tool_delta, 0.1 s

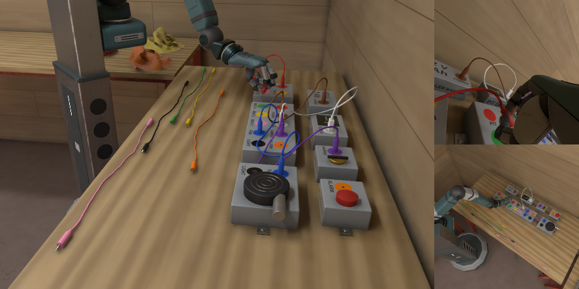R 146 395 1099, 40 88 -25, 61 -46 -64, 0, tips 18 36 106, 19 58 108, 7 45 63. Base. Camera 481, 0 46 89, 100 0 0

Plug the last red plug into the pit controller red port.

R499518502495518526499t501507496i501493497m500500501 B500500500
